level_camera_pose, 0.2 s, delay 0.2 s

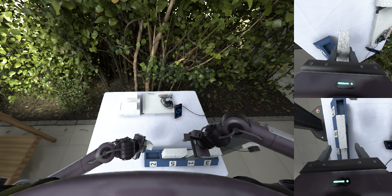R 211 606 141, -25 97 0, -1 0 100, 77. L -21 664 181, 31 89 34, 31 -43 85, 32. Base. Camera 803, 0 78 62, 100 0 0
R553651285475597500499500600077 L495666295531589534531457585032 B500500500

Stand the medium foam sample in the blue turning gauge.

R553650285475597500498500600077 L504666288542590511509483598024
